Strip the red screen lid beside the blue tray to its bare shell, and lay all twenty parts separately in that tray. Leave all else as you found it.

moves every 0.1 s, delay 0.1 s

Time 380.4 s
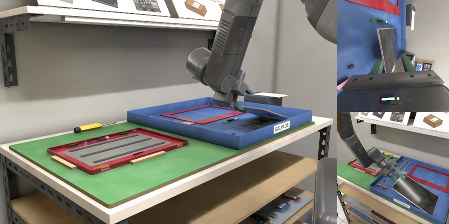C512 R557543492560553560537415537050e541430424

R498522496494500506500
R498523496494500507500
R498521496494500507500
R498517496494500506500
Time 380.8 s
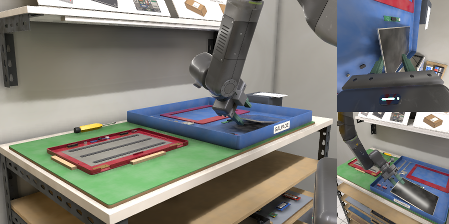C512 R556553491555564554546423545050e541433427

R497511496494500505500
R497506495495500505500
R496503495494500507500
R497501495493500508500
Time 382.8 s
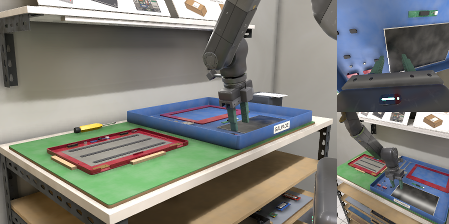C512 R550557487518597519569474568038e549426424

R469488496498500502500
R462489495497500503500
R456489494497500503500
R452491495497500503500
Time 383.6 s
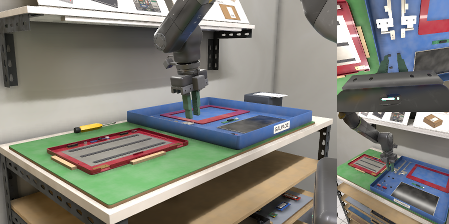C512 R511550484510599510570486570024e534429417

R448501498497500503500
R450503500497500503500
R454507502497500504500
R459511503497500504500
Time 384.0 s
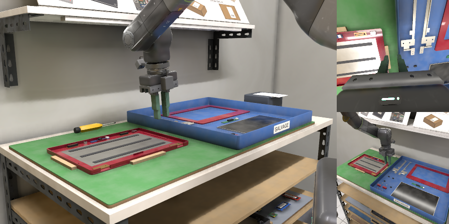C512 R488552485505600505571492570024e523438419

R465513503497500504500
R470513504497500503500
R478511503498500503500
R486509502498500502500
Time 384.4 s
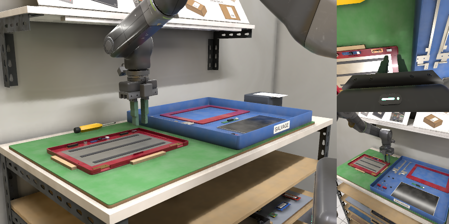C512 R474558487501600501571499570024e517448422

R494504501
R499500500500500501500
hold
hold
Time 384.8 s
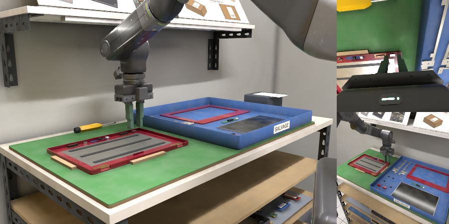C512 R473559487500600500571500570024e516449423

R500504499
R499509499
R500507499
R501502499
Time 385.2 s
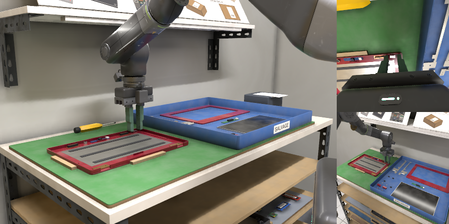C512 R473562487500600500571500570024e515451423

hold
R500499498
R500499498500500500476
hold
hold
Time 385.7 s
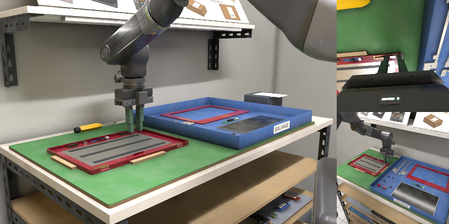C512 R473562487500600500571500570024e515451423

hold
hold
hold
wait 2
R500499501
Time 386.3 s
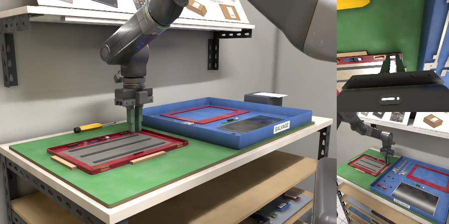C512 R473562487500600500571500570015e515451423

R500499503
R500498502
R500496501
R500494500
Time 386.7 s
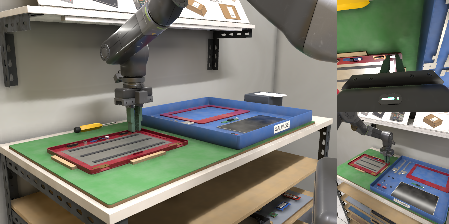C512 R472562488500600499571501570015e515452424

R500492499
R501493497
R501494497
hold
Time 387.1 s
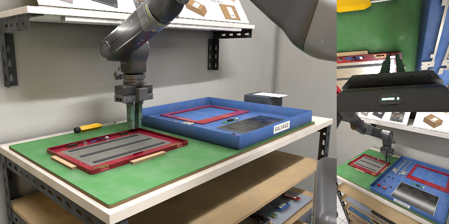C512 R473559488500600500571500570015e516450423

R501498498
hold
hold
R509494497
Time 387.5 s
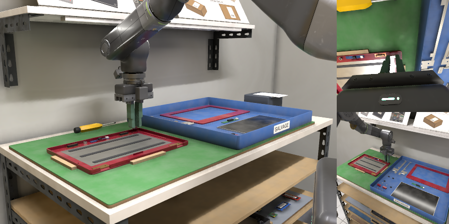C512 R473559487500600500571500570015e516449423

R519489496
R529484495
R538482493
R546482492
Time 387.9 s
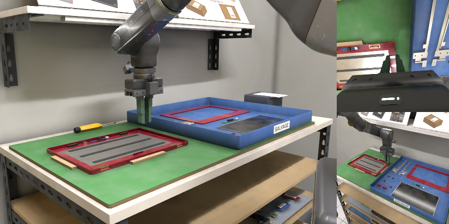C512 R485553485500600500571500570015e523440421

R550484492
R551490493
R551496492
R548503489
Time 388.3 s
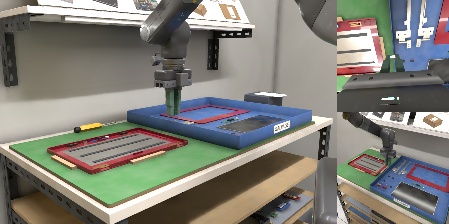C512 R507549482499600500571501570015e536429419

R542510488
R532518486
R522523486
R512522490
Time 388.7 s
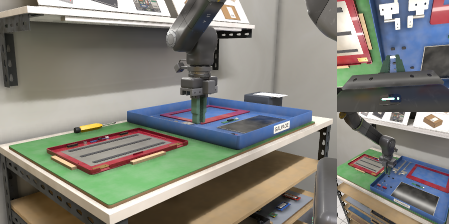C512 R522556477500600500571500570015e541427420

R505518494
R501510497
R500504498500500500510
hold
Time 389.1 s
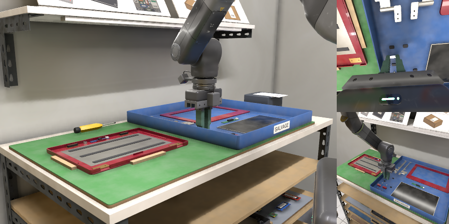C512 R523562475500600500571500570015e539429422

hold
hold
hold
hold
R500491500
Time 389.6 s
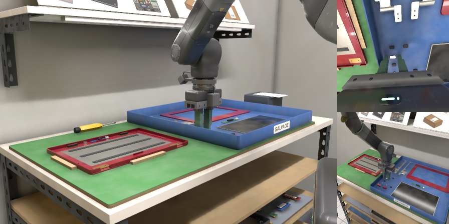C512 R523562475500600500571500570025e539429422

R499483502
R494478507
R487476511
R477478510
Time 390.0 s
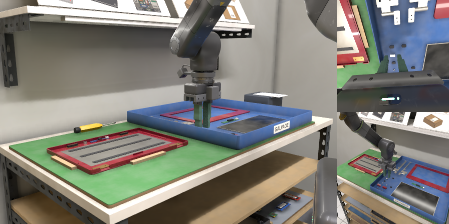C512 R521555478500600500571500570025e540427419

R468484508500500500504
R459492505
R453499503501500500510
R450504500
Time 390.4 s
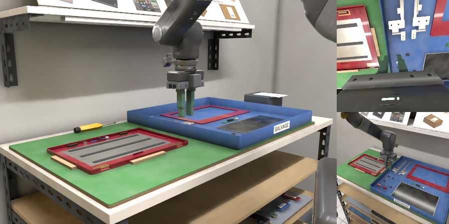C512 R505549482500600500571500570033e533430418

R449507499
R450510497
R452512497
R456513496
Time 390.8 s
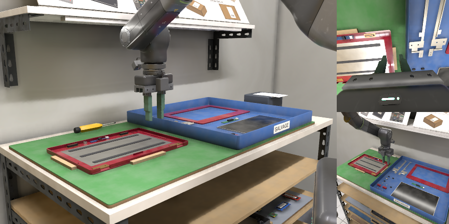C512 R482553482501600500571500570035e520440419

R462512496
R471510497
R480507498
R490503498
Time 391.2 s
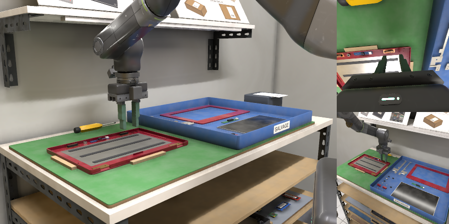C512 R467559481500600500571499570035e512449419

hold
hold
hold
hold
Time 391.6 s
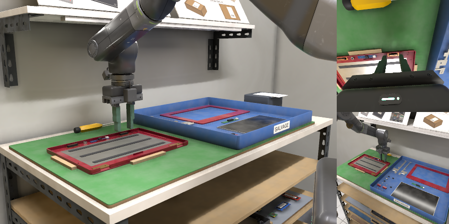C512 R465559481500600500571500570035e512449418

hold
R501504500
R501509500
R501508499
R501503499
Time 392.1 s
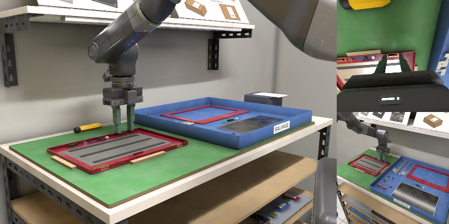C512 R466562481500600500571500570035e511451419

hold
R500499499500500500465
hold
hold
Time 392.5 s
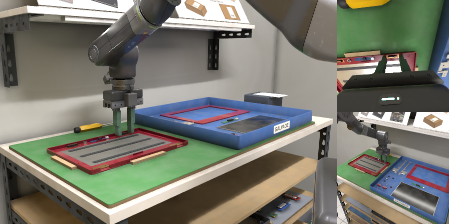C512 R465563481500600500571500570033e511451419

hold
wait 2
R500499500
R499499501
R499498501
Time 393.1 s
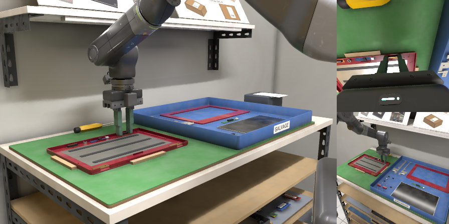C512 R465563481501600500571500570027e511451420

R499496501
R499494501
R500493499
R501492498
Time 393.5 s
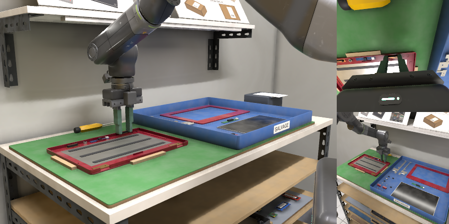C512 R465561481500600500571500570027e511451419

R502493498
R502496498
hold
hold
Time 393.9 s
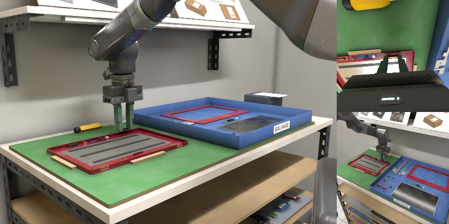C512 R466559481500600500571500570027e512449419

hold
R509495501
R520491503
R531487505
R539485506
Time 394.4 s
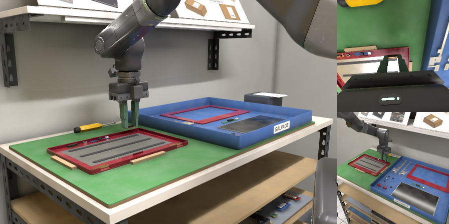C512 R474556482500600500571500570027e517444419

R545483508
R549484509
R551487510
R550492509
